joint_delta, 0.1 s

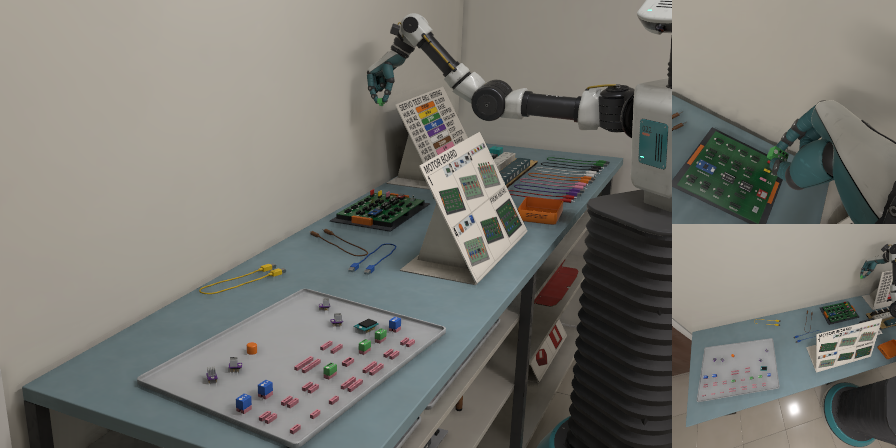R joints 85 54 51 23 -105 18, 455 -685 327, 12 32 -94, 63 -76 -18, 2, tips 16 35 124, 17 58 125, 7 45 62, -10 43 55, -22 42 50. Torso joints 280. Base. Camera 1550 1389 722, -40 -86 -31, -91 42 0

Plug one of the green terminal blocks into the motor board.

R463511520521506508498t502514495i502486495m500500500r500500500l500500500 B500500500
